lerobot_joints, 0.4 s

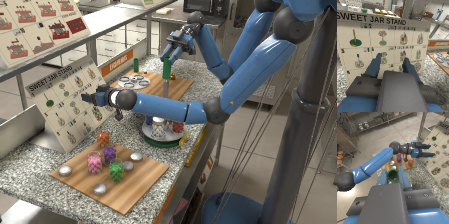R joints -17 13 138 36 -98 -20, 467 42 1209, 43 75 -51, 87 -50 0, 31. L joints 0 25 74 56 -42 -59, 764 92 1050, 79 -56 -26, -58 -82 -1, 61. Torso joints 745. Base. Camera 359 1175 1623, 7 -87 -50, -99 -11 4
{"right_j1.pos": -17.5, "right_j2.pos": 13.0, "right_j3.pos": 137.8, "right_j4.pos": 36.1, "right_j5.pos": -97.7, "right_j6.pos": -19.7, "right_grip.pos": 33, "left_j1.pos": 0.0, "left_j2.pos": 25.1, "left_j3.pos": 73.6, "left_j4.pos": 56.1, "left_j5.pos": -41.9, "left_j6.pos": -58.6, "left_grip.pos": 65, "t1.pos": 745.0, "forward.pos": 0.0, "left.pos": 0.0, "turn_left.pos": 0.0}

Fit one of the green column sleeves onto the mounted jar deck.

{"right_j1.pos": -17.0, "right_j2.pos": 11.6, "right_j3.pos": 137.9, "right_j4.pos": 36.9, "right_j5.pos": -95.6, "right_j6.pos": -20.5, "right_grip.pos": 0, "left_j1.pos": 0.0, "left_j2.pos": 25.1, "left_j3.pos": 73.6, "left_j4.pos": 56.1, "left_j5.pos": -41.9, "left_j6.pos": -58.6, "left_grip.pos": 65, "t1.pos": 745.0, "forward.pos": -0.1, "left.pos": 0.1, "turn_left.pos": 0.0}
